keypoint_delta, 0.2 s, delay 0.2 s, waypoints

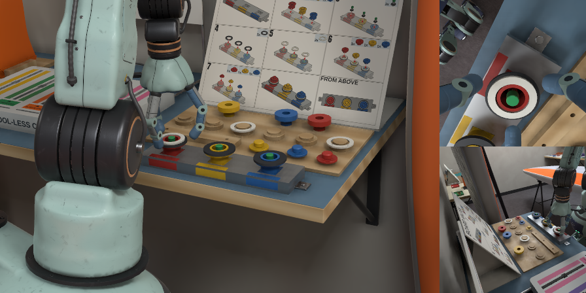R -113 522 1245, 0 100 0, 47 0 88, 66, tips 0 -41 147, 35 20 147, -35 21 147. Camera 1431, -2 41 91, 100 4 0

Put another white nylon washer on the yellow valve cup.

R513482511499500498504499505t500498500i501501500m499501500
